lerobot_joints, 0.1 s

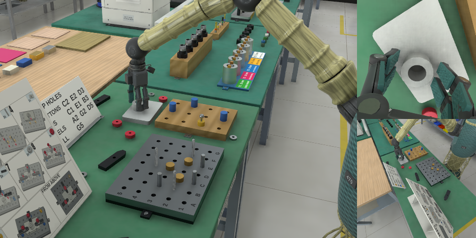R joints 136 25 -19 76 -4 -55 -48, 781 -645 48, -1 0 -100, -35 94 1, 68. Torso joints 582. Base. Camera 842 889 815, -13 -87 -48, -99 13 3
{"j1.pos": 135.9, "j2.pos": 24.5, "j3.pos": -19.0, "j4.pos": 76.5, "j5.pos": -4.0, "j6.pos": -55.0, "j7.pos": -48.4, "grip.pos": 60, "t1.pos": 582.4, "forward.pos": 0.0, "left.pos": 0.0, "turn_left.pos": 0.0}

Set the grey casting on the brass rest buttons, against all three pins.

{"j1.pos": 135.6, "j2.pos": 24.7, "j3.pos": -18.9, "j4.pos": 76.8, "j5.pos": -4.0, "j6.pos": -54.2, "j7.pos": -48.4, "grip.pos": 60, "t1.pos": 582.5, "forward.pos": 0.0, "left.pos": 0.0, "turn_left.pos": 0.0}
